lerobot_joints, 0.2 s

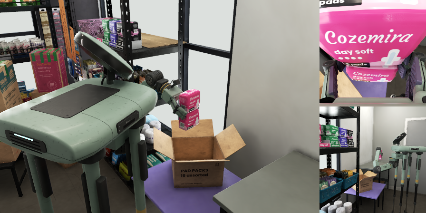R joints -36 78 31 136 54 75 -5, 409 -234 1140, -23 -86 -46, -97 26 0, 85. Torso joints 601. Base. Camera -613 -627 1641, 81 43 -40, 46 -89 -2
{"j1.pos": -36.3, "j2.pos": 78.0, "j3.pos": 31.2, "j4.pos": 135.8, "j5.pos": 54.2, "j6.pos": 74.8, "j7.pos": -4.7, "grip.pos": 71, "t1.pos": 601.2, "forward.pos": 0.0, "left.pos": 0.0, "turn_left.pos": 0.0}

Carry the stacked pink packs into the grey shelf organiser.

{"j1.pos": -36.3, "j2.pos": 78.1, "j3.pos": 31.2, "j4.pos": 135.8, "j5.pos": 54.2, "j6.pos": 74.8, "j7.pos": -4.7, "grip.pos": 70, "t1.pos": 601.2, "forward.pos": 0.0, "left.pos": 0.1, "turn_left.pos": 0.0}
